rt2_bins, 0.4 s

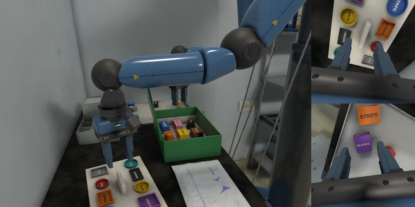R 332 -244 65, 0 0 -100, 82 58 0, 53. L 615 215 98, 0 0 -100, 94 33 -1, 44. Base. Camera 581 717 432, -13 -93 -35, -99 16 -5

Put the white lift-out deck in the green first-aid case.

0 128 128 128 128 128 128 111 131 126 106 129 129 105 135 128 128 128
